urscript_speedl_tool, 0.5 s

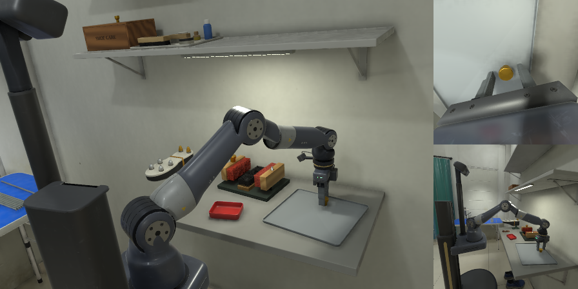R 303 666 1141, 0 100 0, 45 0 89, 51. Base. Camera 697, -4 35 94, 99 11 0

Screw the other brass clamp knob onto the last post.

speedl(in_tool([0.000, 0.000, 0.003, 0.00, 0.00, 0.00]), a=5)
rq_move(229)
set_base([0.000, 0.000, 0.000])
